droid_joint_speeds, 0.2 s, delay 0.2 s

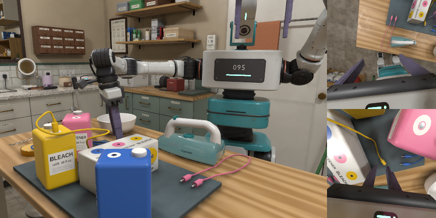R joints 91 50 -82 69 95 -103 -115, 521 -362 965, -12 9 -99, -70 -71 2, 32. L joints 143 15 -95 69 138 -115 63, 366 72 1297, 0 0 -100, 0 -100 0, 128. Torso joints 346. Base. Camera 1211 70 1224, -91 -35 -21, -36 93 1

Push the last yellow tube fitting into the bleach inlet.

[-0.09, -0.03, 0.01, 0.04, -0.11, -0.03, -0.99, 0.75, 0.00, 0.00, 0.00, 0.00, 0.00, 0.00, 0.00, 0.00, 0.000, 0.000, 0.000, 0.00]
